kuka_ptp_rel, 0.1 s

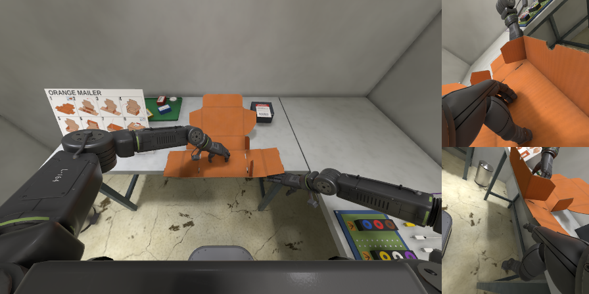R joints 41 75 -83 111 70 -27 -13, 378 -283 819, -5 -7 -100, 64 77 -9, 81, tips 20 23 103, 23 120 82, 4 129 85, -14 121 83, -32 103 71. L joints 73 26 -103 79 106 -36 -46, 509 11 864, 1 -1 -100, -9 100 -1, 60, tips 13 -3 104, 18 -76 105, 3 -76 105, -11 -76 102, -23 -77 91. Torso joints 787. Base. Head 0 52. Camera 124 -1 1451, 62 0 -78, 0 -100 0

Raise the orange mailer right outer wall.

R: PTP_REL {A1 0.77, A2 0.58, A3 0.37, A4 0.43, A5 1.45, A6 -0.86, A7 -0.90}
L: GRIP(62.4)
